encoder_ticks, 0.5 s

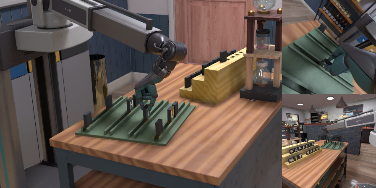R joints 24 81 296 -17 -111 150, 651 -332 68, 5 0 -100, -100 -7 -5, 0, tips 15 39 122, 16 62 122, 6 35 84, -8 30 75, -17 31 66. Torso joints 700. Camera 1322 -1745 664, -42 85 -33, 90 42 -5
2318,2965,296,1860,790,3759,0,15,39,122,16,62,122,6,35,84,-8,30,75,-17,31,66,700

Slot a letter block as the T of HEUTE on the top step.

2315,3006,284,1854,766,3736,0,17,54,116,18,51,119,6,33,77,-8,28,67,-16,30,59,700
